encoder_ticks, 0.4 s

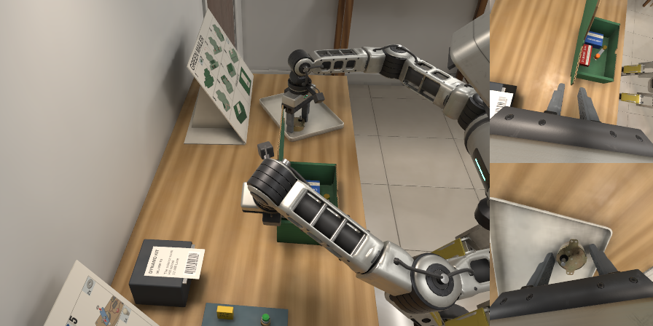R joints 99 52 -92 73 -86 96 -124, 520 -361 881, 0 0 -100, 57 82 0, 66. L joints 99 30 -64 52 -73 104 -59, 558 174 1037, 0 -52 -85, -100 1 -1, 26. Torso joints 275. Base. Camera 523 795 1688, 11 -76 -64, -99 -12 -3
3172,2645,999,2883,1068,3140,634,66,3178,2386,1318,2638,1219,3236,1380,26,275,0,0,2048

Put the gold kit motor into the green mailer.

3172,2645,999,2882,1068,3140,633,58,3178,2386,1318,2638,1219,3236,1380,26,275,0,0,2048
